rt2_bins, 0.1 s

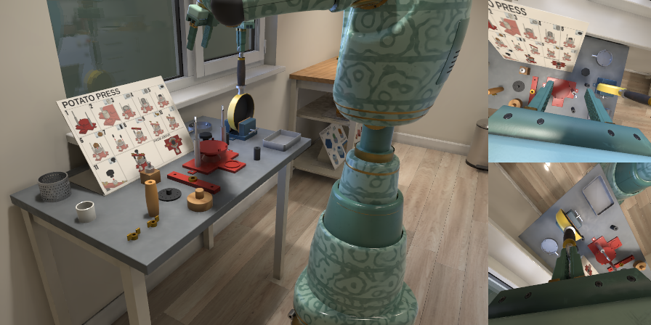R 550 -29 1114, 0 0 -100, -91 42 0, 5. L 549 231 1154, 34 0 -94, -2 -100 0, 60. Base. Camera -235 1191 1312, 48 -77 -42, -84 -53 1

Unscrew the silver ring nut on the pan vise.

0 128 127 128 128 129 170 254 128 128 128 128 128 128 115 128 128 128
